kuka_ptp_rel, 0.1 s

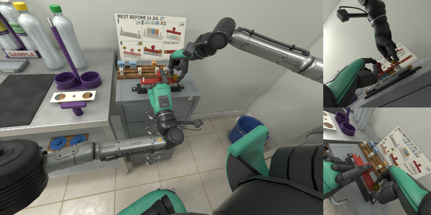R joints 124 93 -108 124 77 -60 24, 479 -337 923, 1 -1 -100, 98 19 1, 10, tips 15 29 124, 15 64 125, 7 44 69, -10 42 62, -22 41 56. L joints 76 -12 -106 86 -35 -90 103, 474 -256 895, 86 -25 -45, -44 10 -89, 0, tips 32 -78 94, 29 -110 121, 6 -40 64, -10 -37 59, -22 -38 55. Torso joints 183. Base. Head -31 40. Camera 157 -43 1224, 51 -40 -76, -50 -86 10

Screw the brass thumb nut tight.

R: GRIP(15.9)
R: SET_thumb({thumb_x -1.4, thumb_y -0.6, thumb_z -0.2})
L: PTP_REL {A1 -0.01, A2 -0.03, A3 0.00, A4 -0.06, A5 0.01, A6 0.03, A7 0.01}
L: SET_index({index_x -1.0, index_y -0.8, index_z 1.6})
